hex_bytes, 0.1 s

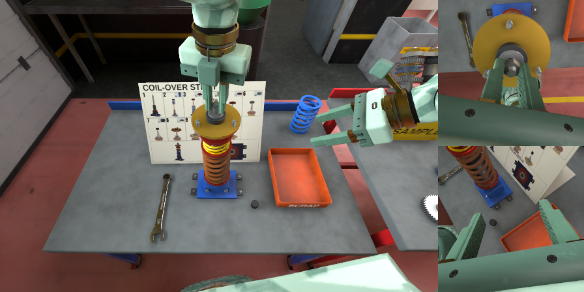R 233 330 298, -64 71 31, 42 -1 91, 70. L -7 269 310, -1 100 0, 96 1 -29, 18. Base. Head -10 53. Camera 645, 0 80 60, 100 0 0

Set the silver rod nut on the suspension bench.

8008008008008008005D17FE7F87FF7FC7FF53BFF6800800800800800
